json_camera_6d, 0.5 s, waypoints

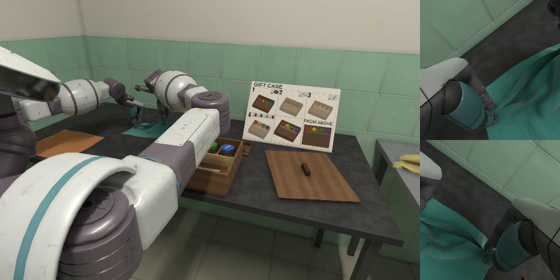R -222 -102 1306, -2 90 44, 27 -41 87, 0, tips 21 45 153, 25 65 155, 9 55 83. L -393 -87 1394, -2 90 43, -40 39 -83, 0, tips 21 -43 154, 25 -64 155, 9 -54 80. Base. Camera 1334, 3 -90 -43
{"right": {"position": [-0.222, -0.102, 1.306], "rotation": [-0.961, -0.141, 0.236, 0.274, -0.412, 0.869], "gripper": 0.000, "thumb": [0.021, 0.045, 0.153], "index": [0.025, 0.065, 0.155], "middle": [0.009, 0.055, 0.083]}, "left": {"position": [-0.393, -0.087, 1.394], "rotation": [0.917, 0.190, -0.350, -0.398, 0.390, -0.830], "gripper": 0.000, "thumb": [0.021, -0.043, 0.154], "index": [0.025, -0.064, 0.155], "middle": [0.009, -0.054, 0.080]}, "base": [0.000, 0.000, 0.000]}

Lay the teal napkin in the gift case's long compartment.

{"right": {"position": [-0.222, -0.102, 1.306], "rotation": [-0.961, -0.141, 0.237, 0.274, -0.412, 0.869], "gripper": 0.000, "thumb": [0.021, 0.053, 0.151], "index": [0.026, 0.057, 0.152], "middle": [0.009, 0.055, 0.083]}, "left": {"position": [-0.395, -0.100, 1.387], "rotation": [0.917, 0.191, -0.350, -0.398, 0.392, -0.829], "gripper": 0.000, "thumb": [0.022, -0.054, 0.151], "index": [0.026, -0.054, 0.152], "middle": [0.009, -0.055, 0.078]}, "base": [0.000, 0.000, 0.000]}
